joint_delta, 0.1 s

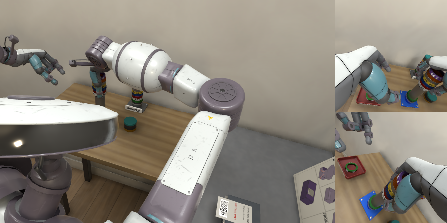R joints 140 0 -92 91 76 -64 51, 652 364 187, 2 -3 -100, 68 73 -1, 47, tips 21 22 153, 29 89 154, 7 88 155. L joints -23 68 79 126 88 -58 65, 567 508 231, 36 -61 -71, -84 -54 4, 44, tips 22 -14 153, 21 -102 155, 8 -54 92. Torso joints 293. Camera 16 -301 792, 71 36 -61, 53 -84 12

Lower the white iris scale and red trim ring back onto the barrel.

R500500495501499505503485t500518497i500490498m500492497 L500500500500500500500501t500500500i500500500m500500500
